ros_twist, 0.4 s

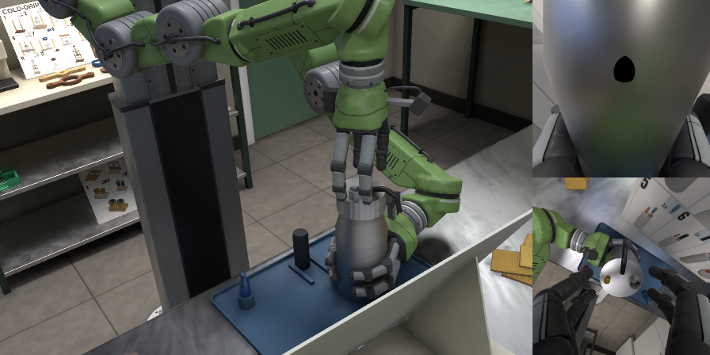R 634 43 212, 0 0 -100, 63 -78 1, 78, tips 18 -47 146, 18 47 146, -18 47 146, -18 -48 147. L 642 2 49, 22 -97 -13, -98 -22 0, 31, tips 19 26 144, 18 -21 143, -18 -21 143, -18 22 143. Base. Camera 1205 -391 638, -78 38 -50, 48 87 -9

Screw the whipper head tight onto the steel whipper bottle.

right_twist: {linear: {x: 0.000, y: -0.001, z: -0.061}, angular: {x: 0.00, y: 0.00, z: 0.00}}
right_gripper: {position: 0.066}
right_thumb: {thumb_x: 0.000, thumb_y: 0.016, thumb_z: 0.000}
right_index: {index_x: 0.000, index_y: -0.016, index_z: 0.000}
right_middle: {middle_x: 0.000, middle_y: -0.017, middle_z: 0.000}
right_ring: {ring_x: 0.000, ring_y: 0.017, ring_z: 0.000}
left_twist: {linear: {x: 0.000, y: 0.000, z: 0.000}, angular: {x: 0.00, y: 0.00, z: 0.00}}
left_gripper: {position: 0.016}
left_thumb: {thumb_x: 0.000, thumb_y: 0.000, thumb_z: 0.000}
left_index: {index_x: 0.000, index_y: 0.000, index_z: 0.000}
left_middle: {middle_x: 0.000, middle_y: 0.000, middle_z: 0.000}
left_ring: {ring_x: 0.000, ring_y: 0.000, ring_z: 0.000}
cmd_vel: {linear: {x: 0.000, y: 0.000}, angular: {z: 0.000}}
